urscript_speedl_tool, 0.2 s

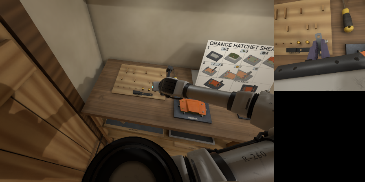R 135 547 452, 1 77 64, 100 -1 -1, 11. Base. Camera 640, 0 79 61, 100 0 0

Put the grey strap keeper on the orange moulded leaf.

speedl(in_tool([-0.110, 0.185, -0.073, -0.22, 0.00, 0.26]), a=5)
rq_move(255)
set_base([0.000, 0.000, 0.00])
